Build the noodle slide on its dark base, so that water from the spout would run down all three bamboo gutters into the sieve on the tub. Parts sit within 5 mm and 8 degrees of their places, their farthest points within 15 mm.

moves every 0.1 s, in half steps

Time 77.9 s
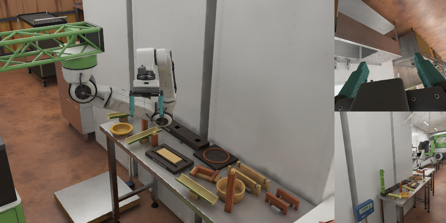C527 R480650528503571429600502506094e494684600

R500500500500500500460
R508508503500496500460e495504514
R518520509502490501460e487508538
R537538518504482501500e476512567
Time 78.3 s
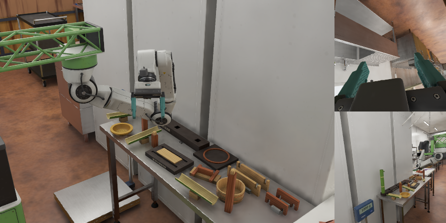C527 R482653530506571430599502511094e492684604

R553556525506472502500e463514592
R566568532505466504460e451514604
R572574534505464504460e445510602
R575576537505462504460e444502593
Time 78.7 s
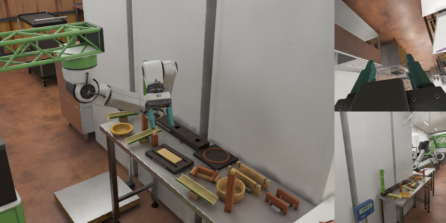C527 R497668536521574436594504535058e483687624

R575576537506462505500e450490585
R574578538506462505500e454496563
R574578538506462505500e462518534
R572576537505462504500e466534512
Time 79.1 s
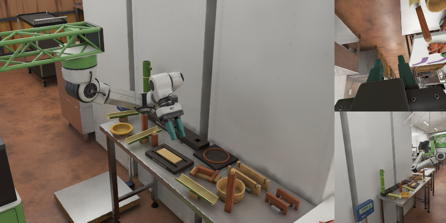C527 R512684544534578447580505559032e473688637

R572576537504462505500
R572576537505460506500
R571576536505460506500
R571576536502462507500
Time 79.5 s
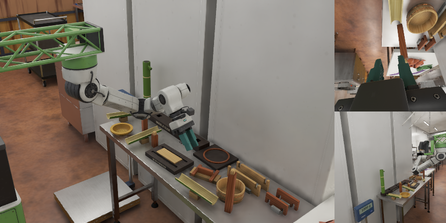C527 R527700552543581460561506579032e468695637

R571576539502462507500
R569578538502462507500
R568576536502462507500
R569576535501462506500
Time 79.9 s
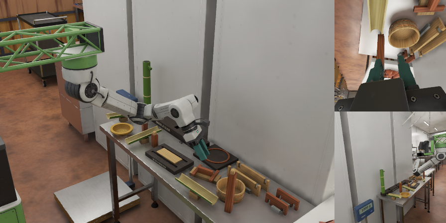C527 R542717560548584474536508593032e466700634

R571576536501462506500
R568576536500462507500
R568574536500462507500
R565572534500462507500
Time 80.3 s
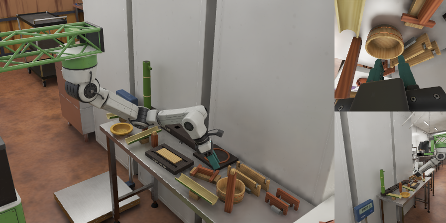C527 R557733567549587487509509599032e467703629

R561568532498464506500
R551554526498472503500
R535536517499480502500
R521518509499488502500
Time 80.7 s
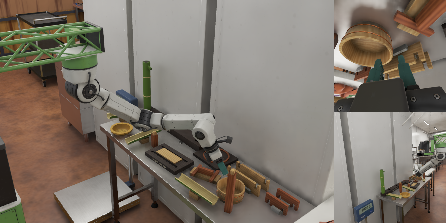C527 R566744572547588495491510599032e471704623

hold
hold
hold
hold
R502512497
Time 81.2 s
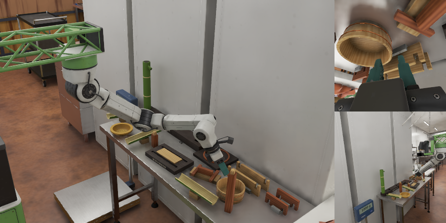C527 R567744572547588495490511599032e471703623

R506528495
R509544494
R511550498
R514546498
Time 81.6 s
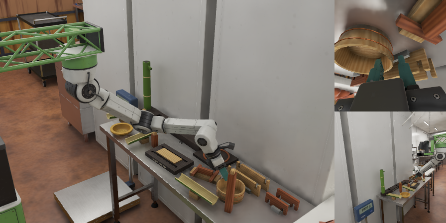C527 R568751572547588495490511599032e471705620

R517536498501500498488
R516528499
R511524498
R506514499
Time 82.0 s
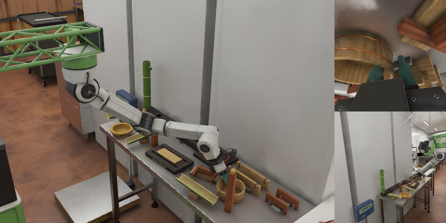C527 R572759571548588496490510599032e473705617

R503504500
hold
R500498500500500500480
hold
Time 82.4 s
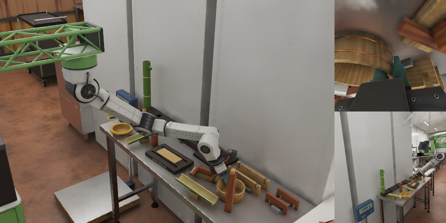C527 R572760571548588496490510599013e473705617

hold
hold
hold
hold
R500482500
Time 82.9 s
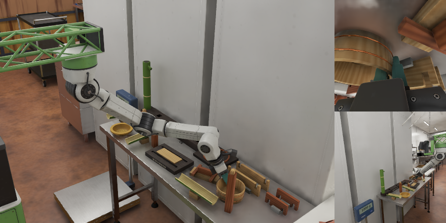C527 R572760571548588495489511599012e472706617

R500460500
R502428504
R499406512
R496398532497496500500
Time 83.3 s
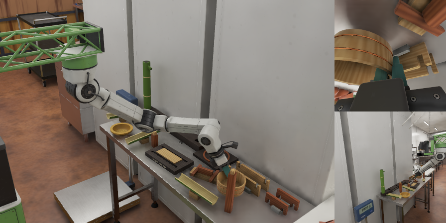C527 R572747572548588496490510599012e474702620

R493406552497494500500
R489428577498492499500
R487454596500490500500
R486482608499488502500
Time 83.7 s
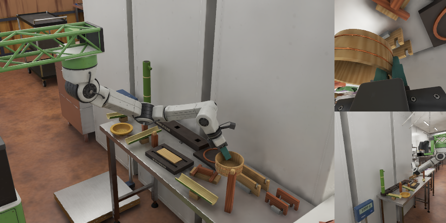C527 R570733585548588498485510598012e472697630

R487500610497488500500
R485512612498490499500
R485518612500490500500
R485518612500488500500
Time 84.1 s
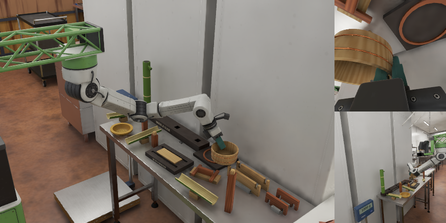C527 R567734611548588502477511597012e463699638

R485520612498488499500
R487524610498488499500
R486532605498488499500
R487542593500490500500
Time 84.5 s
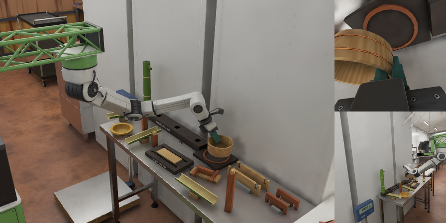C527 R564739634548588505468511594012e455700643

R489552577500492500500
R494548548
R496538522
R498520503
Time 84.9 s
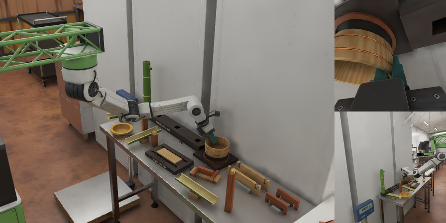C527 R563749646547588507465511593012e452702644

hold
hold
R500496500
hold
R500500500497500500500
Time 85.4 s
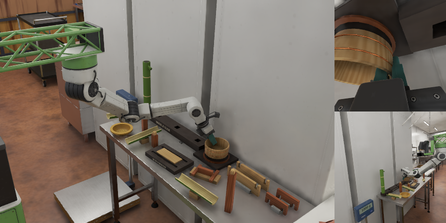C527 R563750646547588507465511593012e452703643

R501504498496500499500
R502506497496502499500
R501508496
R501508498
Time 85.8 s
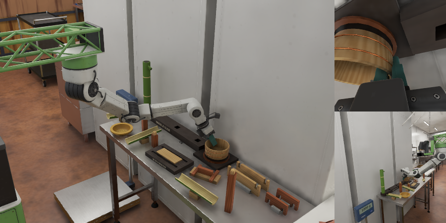C527 R563752645547588505466513593012e452703643

R500510500498500499500
R500510500
R498508499
R498508499
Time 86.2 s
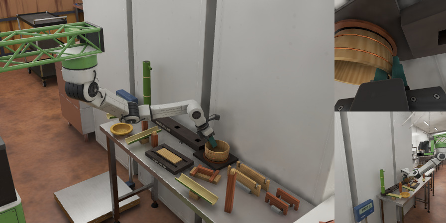C527 R563754645547588505466513593012e452704642

R498508499
R500506500500500500518
R500502500
hold
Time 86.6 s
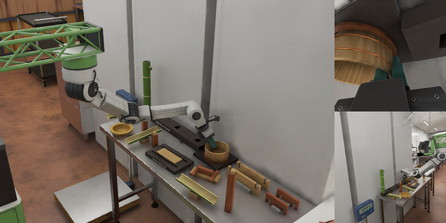C527 R563756645547588505466513593012e452704642

hold
hold
hold
hold
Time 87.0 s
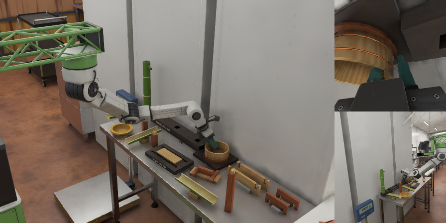C527 R563756645547588505466513593030e452704642

hold
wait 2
R499482502
R498464503
R494448505
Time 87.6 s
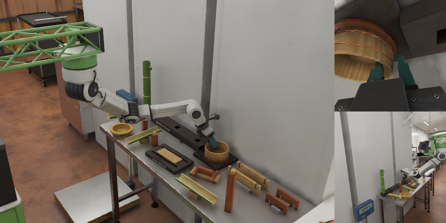C527 R563752645548588505466513593030e452703643

R484444508
R454446511500498503500
R422456514502496504500
R402470513504494505500
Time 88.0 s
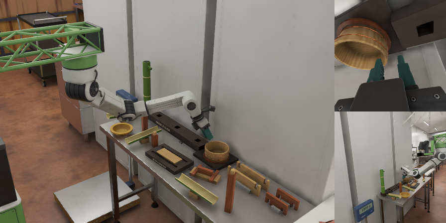C527 R554742648546588506464512593030e445704647

R395478516502494507505e419532504
R392486516502494507500e418532498
R391488518502494507500e416524502
R391488518502494507500e411506515
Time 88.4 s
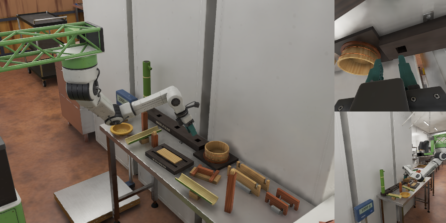C527 R532738651543590510460509591035e427710648

R390488517502494507500e407488527
R390490517502494507500e405482526
R390490517502494507500e405476523
R390490517502494507500e404472517
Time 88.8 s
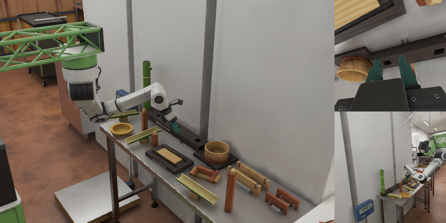C527 R509735655539591514456505589035e407707653

R390490517501496508500e406474509
R398490515501496508500e409464511
R408492515502496507500e417464507
R429494511502496504500
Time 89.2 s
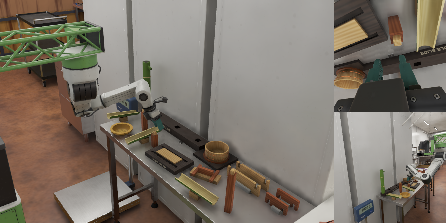C527 R488733658534592517452501588035e388700654

R454496505500498503500
R478496503
hold
hold
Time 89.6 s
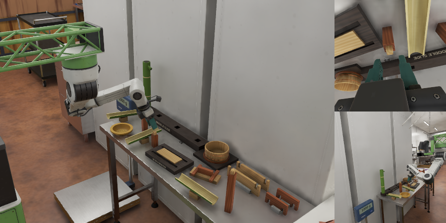C527 R482733659533593518452500588035e382699653

R500500500
hold
R502508501
R508520503499502502500
R514532505
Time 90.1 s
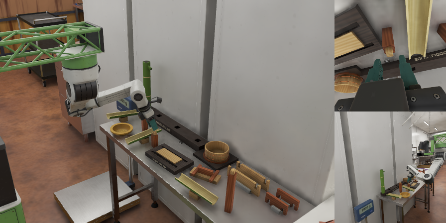C527 R482735659533593517452500588035e383700653

R517542508500502500500
R515542506501502498487
R511534506e504502501
R506520505e502494507
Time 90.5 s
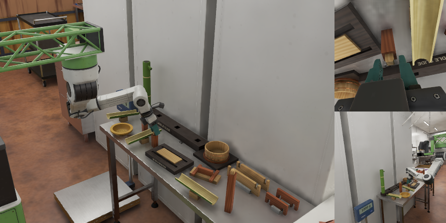C527 R486744661533593517453500588031e384702652

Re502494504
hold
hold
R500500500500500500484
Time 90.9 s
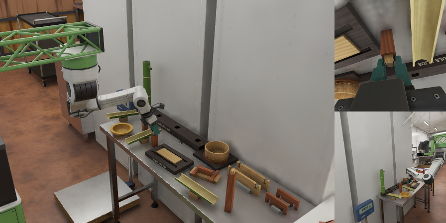C527 R486744661533593517453500588022e384701653

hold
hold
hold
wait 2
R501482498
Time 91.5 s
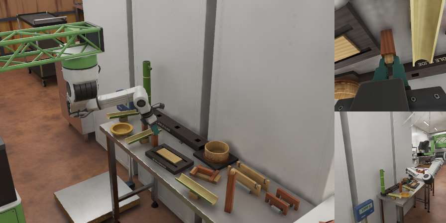C527 R486744661533593517453500588015e384701653

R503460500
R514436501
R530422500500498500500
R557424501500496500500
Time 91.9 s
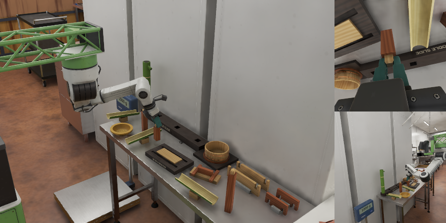C527 R489732661533593517453500588016e389696658

R580436503500494500500
R598460504500494500500
R604478501500492500500
R609494502501492498500
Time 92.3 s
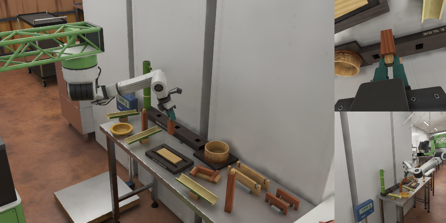C527 R511723662531593518448500585015e411689665

R609502502501492498500
R609508505501492498500
R608510504501492498500
R600516503501494498500
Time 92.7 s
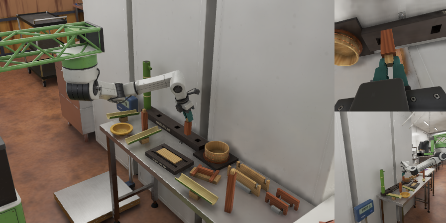C527 R533724662530593520443500582015e433685664

R589518505501494498500
R562522504
R536522502
R515516504501498498500
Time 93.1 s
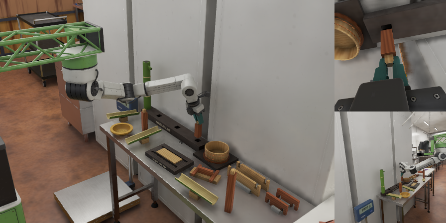C527 R545729663530593521441500581015e445684661

R503506502
hold
hold
hold
R498514499
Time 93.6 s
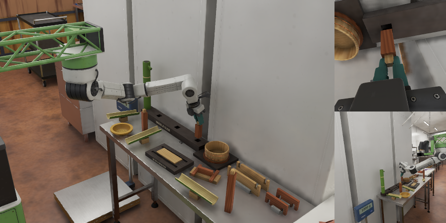C527 R545729663530593522441500581015e446684660

R498526499
R500530500
R499522502
R497518500
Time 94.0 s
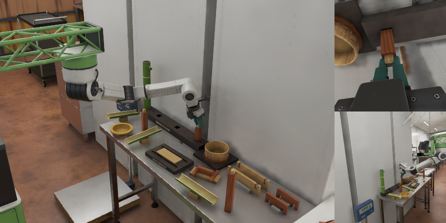C527 R545734663530593522441500581015e445686659

R500516500
R500520500
R498530499
R498534499
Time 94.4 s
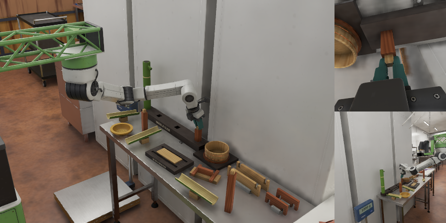C527 R545737663530593522441500581015e445688659

R498540499
R500540500
R498540499
R498540499
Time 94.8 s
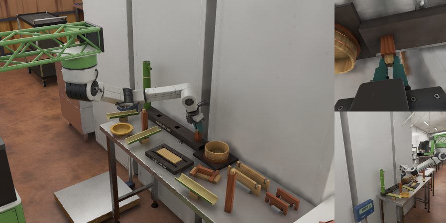C527 R545741663531593522441500581015e444690658

R498538499
hold
R498536499
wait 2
R500518500
R500502500
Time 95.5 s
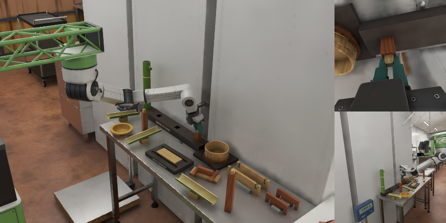C527 R545742663531593522441500581015e444690657

R500500500
R500500500500500503516
hold
hold
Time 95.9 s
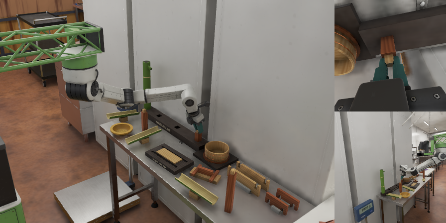C527 R545742663530593522441500581015e445690658

hold
hold
hold
R500494500
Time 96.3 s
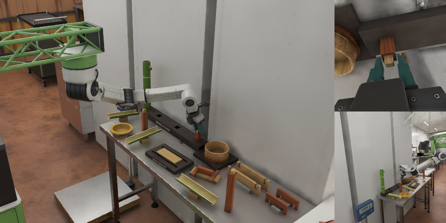C527 R545742663529593522441499581031e445690657

R500480500
R494464501498498499500
R465460506497490498500
R431464515496482499500
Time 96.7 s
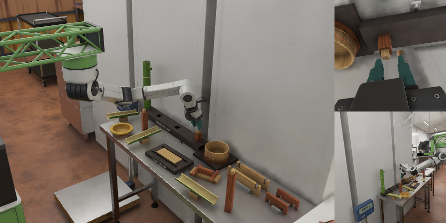C527 R540735664529593522437501578031e443688659

R406480521494474498500
R393496525492470497507
R385510526491468496500
R385512526492468497500
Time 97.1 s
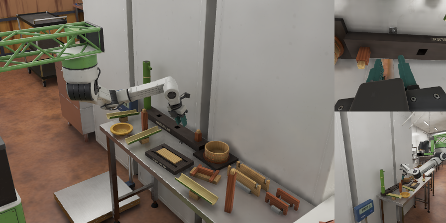C527 R521734668527593523424506565032e423694661

R385514526492468497500
R385514526492468497500
R385516526494468495500
R386516524494466495500
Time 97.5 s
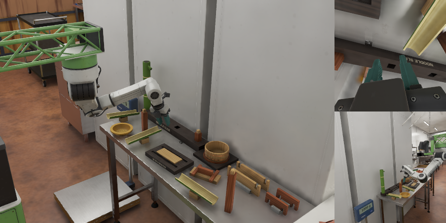C527 R494737675525593525410513543038e402702656

R387516527494466495500
R387514527495468494500
R388514525495468494500
R388514525495468494500
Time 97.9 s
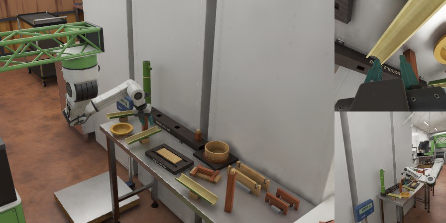C527 R471740680524593527404519520038e382708645

R387514527495468494500
R387514527496468492500
R387514527498468493500
R388514525498468493500e445514423
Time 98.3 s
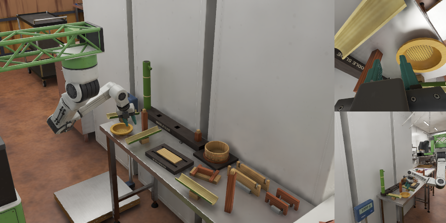C527 R447743686522593530403524496038e366711630

R388512525499468492500e452514424
R389512527499468492500e457510427
R392512526499468492500e466504436
R402512523499470494500e474502445
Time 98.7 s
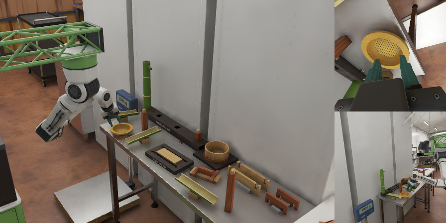C527 R424746692521591535408531474038e357713615

R424510518501478496500
R450506513500486497500
R475502506
R493500502500498500500
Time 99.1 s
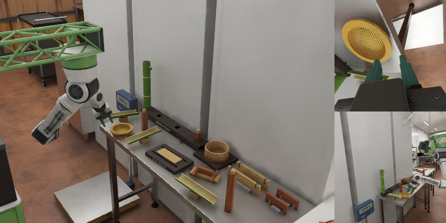C527 R415747694520591536412532466038e354713609

R500500500
hold
hold
R506510495
R513522492
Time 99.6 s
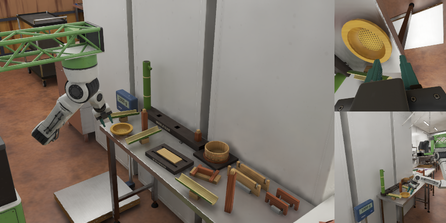C527 R415748694519591537412532466038e354714608

R519536492
R521544496
R518542503
R511536508500500500486
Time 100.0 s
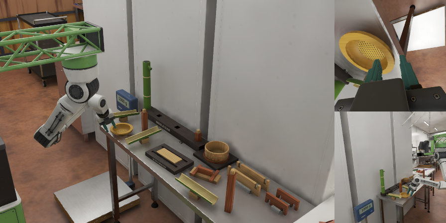C527 R419756693519591536412532466038e357717607

R504528511e513512500
R504522508
R504512505
hold
